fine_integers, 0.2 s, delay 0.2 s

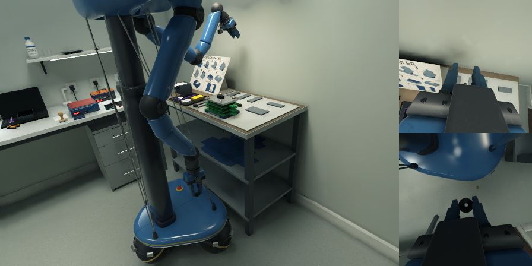R -2 -237 548, 0 0 -100, 99 -14 0, 30. L 722 210 1199, 68 0 -73, 0 -100 0, 33. Base. Camera -430 -992 1296, 49 75 -44, 81 -58 -10
-169,-23694,54833,-23740,-20537,59,3034,72241,21016,119859,-29227,5,-11471,3328,0,0,0

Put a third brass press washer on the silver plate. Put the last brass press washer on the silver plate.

2658,-23504,57350,-23892,-20664,342,1975,72225,21021,119931,-29225,6,-11474,3328,3,4,0
